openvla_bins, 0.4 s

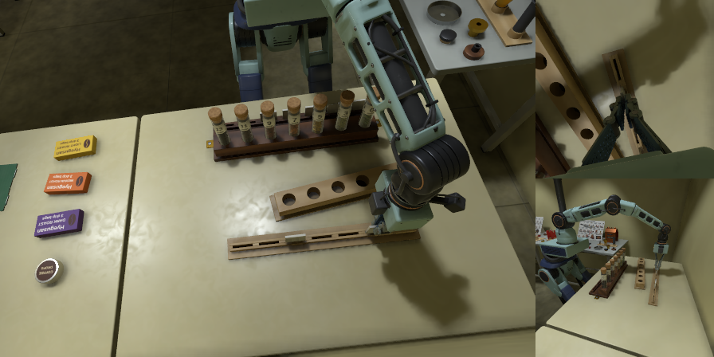R 245 103 670, 8 44 90, 9 89 -44, 4. Base. Camera 728, -8 -44 -90

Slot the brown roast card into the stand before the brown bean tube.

94 83 109 128 128 128 0 128 128 128
